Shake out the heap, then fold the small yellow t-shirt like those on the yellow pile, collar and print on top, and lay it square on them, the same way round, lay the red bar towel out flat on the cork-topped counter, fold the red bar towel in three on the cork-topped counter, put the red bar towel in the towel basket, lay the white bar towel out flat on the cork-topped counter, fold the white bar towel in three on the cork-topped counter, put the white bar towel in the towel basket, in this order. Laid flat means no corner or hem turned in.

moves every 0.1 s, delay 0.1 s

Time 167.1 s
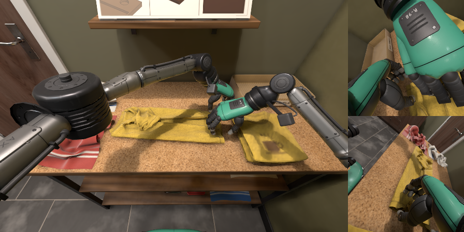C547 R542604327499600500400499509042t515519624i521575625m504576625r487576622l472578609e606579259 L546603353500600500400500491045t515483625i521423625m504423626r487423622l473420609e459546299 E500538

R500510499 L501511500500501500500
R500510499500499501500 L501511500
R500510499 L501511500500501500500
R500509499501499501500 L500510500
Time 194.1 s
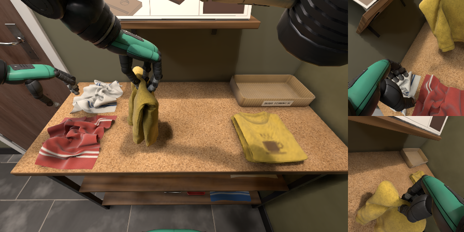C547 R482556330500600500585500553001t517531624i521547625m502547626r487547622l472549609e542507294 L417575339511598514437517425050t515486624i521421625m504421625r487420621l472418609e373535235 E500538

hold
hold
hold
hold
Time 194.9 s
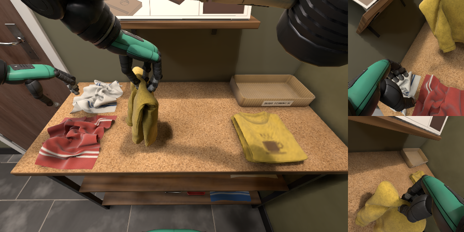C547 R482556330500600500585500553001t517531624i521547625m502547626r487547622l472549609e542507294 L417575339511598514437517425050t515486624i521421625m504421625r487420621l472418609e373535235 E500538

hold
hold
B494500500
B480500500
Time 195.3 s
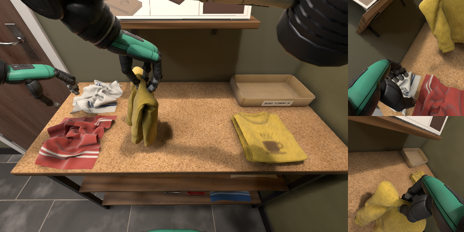C547 R482556330500600500585500553001t517531624i521547625m502547626r487547622l472549609e542507294 L417575338511598513437517425050t515486624i521421625m504421625r487420621l472418609e373535235 E500538

B465500500
B457500500
B457500500
B466500500
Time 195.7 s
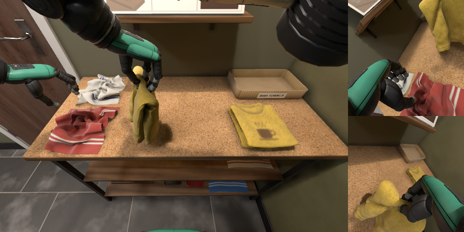C547 R482556330500600501585500553001t517531624i521547625m502547626r487547622l472549609e542508296 L416574339511598514437518425050t515486624i521421625m504421625r487420621l472418609e373535236 E500538

B481500500
hold
hold
hold
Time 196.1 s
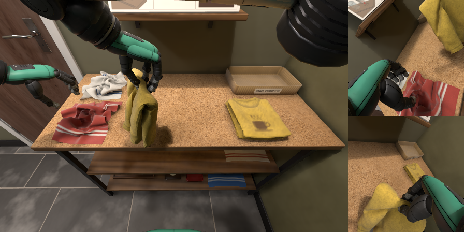C547 R482556330500600500585500553001t517531624i521547625m502547626r487547622l472549609e542507294 L417575339511598514437518425050t515486624i521421625m504421625r487420621l472418609e373535234 E500538

hold
hold
hold
hold
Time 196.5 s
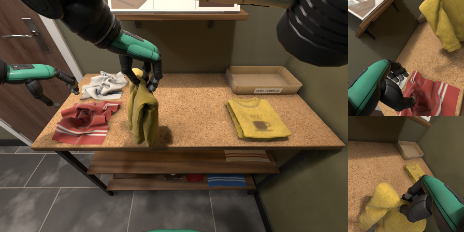C547 R482556330500600500585500553001t517531624i521547625m502547626r487547622l472549609e542507295 L417575339511598514437518425050t515486624i521421625m504421625r487420621l472418609e373535235 E500538

hold
hold
hold
hold
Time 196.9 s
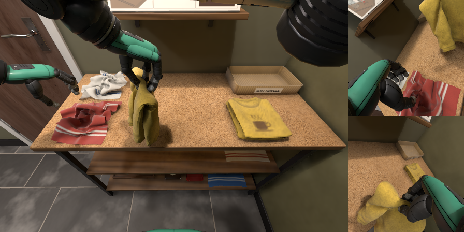C547 R482556330500600500585500553001t517531624i521547625m502547626r487547622l472549609e542507294 L417575338511598513437517425050t515486624i521421625m504421625r487420621l472418609e373535235 E500538

hold
hold
hold
hold
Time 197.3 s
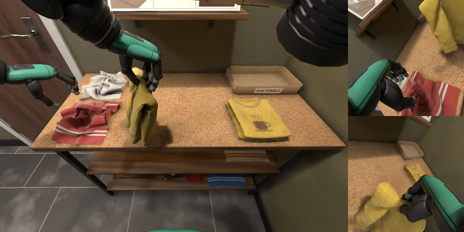C547 R482556330500600500585500553001t517531624i521547625m502547626r487547622l472549609e542507294 L417575339511598513437517425050t515486624i521421625m504421625r487420621l472418609e373535235 E500538

hold
hold
hold
hold
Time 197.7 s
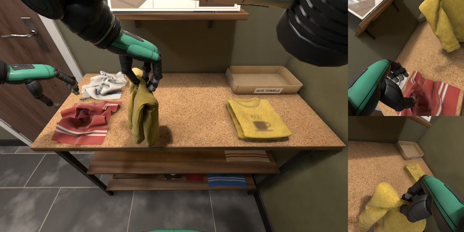C547 R482556330500600500585500553001t517531624i521547625m502547626r487547622l472549609e542507294 L417575339511598514437517425050t515486624i521421625m504421625r487420621l472418609e373535235 E500538

hold
hold
hold
hold
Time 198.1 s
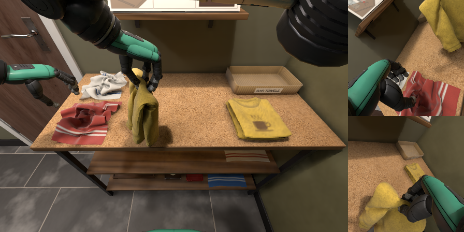C547 R482556330500600500585500553001t517531624i521547625m502547626r487547622l472549609e542507294 L417575339511598514437517425050t515486624i521421625m504421625r487420621l472418609e373535235 E500538

hold
hold
hold
hold
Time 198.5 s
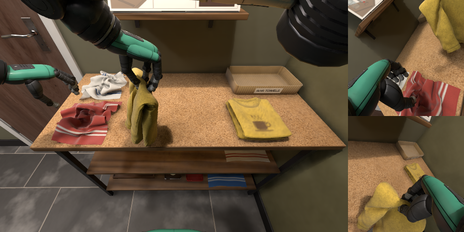C547 R482556330500600500585500553001t517531624i521547625m502547626r487547622l472549609e542507294 L417575339511598514437517425050t515486624i521421625m504421625r487420621l472418609e373535235 E500538

hold
hold
hold
hold
